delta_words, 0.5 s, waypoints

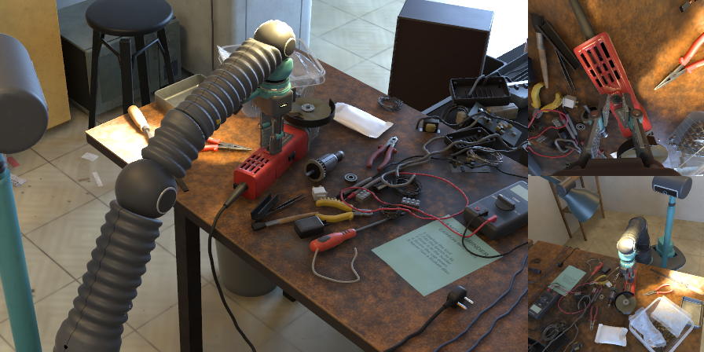R 39 1014 1487, 0 100 0, -58 0 81, 21. Camera 1095, 1 59 80, 100 -2 0

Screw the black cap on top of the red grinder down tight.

R up 6
